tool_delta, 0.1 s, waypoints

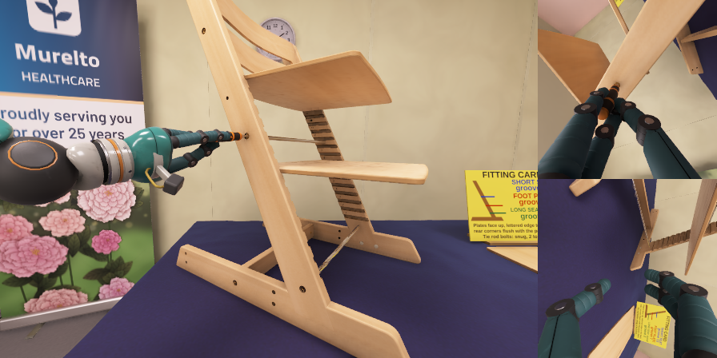R 422 141 247, -17 49 85, -11 -87 48, 46, tips 0 -32 145, 12 31 147, -12 32 146. L -112 -3 421, 59 -11 80, -40 83 40, 0, tips 0 -11 147, 12 -35 157, -12 -13 156. Base. Head 5 7. Camera 363, 0 13 99, 100 0 0

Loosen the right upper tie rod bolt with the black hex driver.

R499500500499500500501t500500500i500500500m500500500 L504499504498497478500t500466476i500562482m500479501 B500500500 E500500
